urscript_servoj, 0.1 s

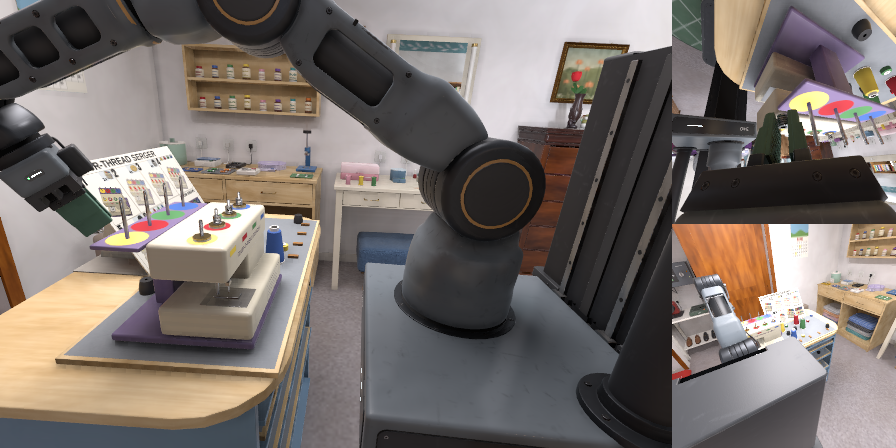R joints -6 49 64 -17 92 -32, 569 1 245, -37 -33 -87, 66 -75 0, 13. Torso joints 579. Base. Camera 198 402 406, 7 -94 -33, -100 -9 5
servoj([-0.1082, 0.8512, 1.1254, -0.2893, 1.5989, -0.5511])
rq_move(220)
set_torso([0.579])
set_base([0.000, 0.000, 0.0000])

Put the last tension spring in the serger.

servoj([-0.0435, 0.6940, 1.3282, -0.2011, 1.6068, -0.3691])
rq_move(255)
